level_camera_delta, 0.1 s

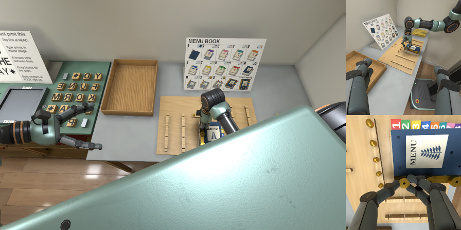R 152 740 318, 0 100 0, 0 0 -100, 13, tips 0 -16 145, 12 16 146, -12 13 146. L -255 461 190, 81 50 32, 37 0 -93, 126, tips 0 75 145, 12 -74 147, -12 -74 147. Base. Camera 816, 0 90 44, 100 0 0

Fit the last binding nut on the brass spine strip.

R500501501500555500487t500518492i500488496m500484493 L500500500t500500500 B500500500
